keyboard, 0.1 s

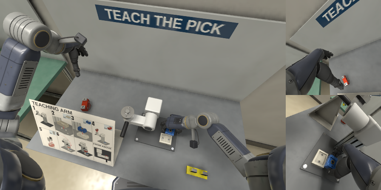R 149 714 232, 0 100 0, -94 0 34, 43, tips 15 18 124, 24 75 125, 6 76 125, -10 42 56, -22 42 51. L -254 393 411, 0 100 0, 0 0 -100, 96, tips 15 12 123, 21 -106 124, 4 -106 125, -13 -107 122, -28 -104 102. Base. Head 0 57. Camera 789, 0 84 54, 100 0 0

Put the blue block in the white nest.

R> a6 f3 s9 q2 x14
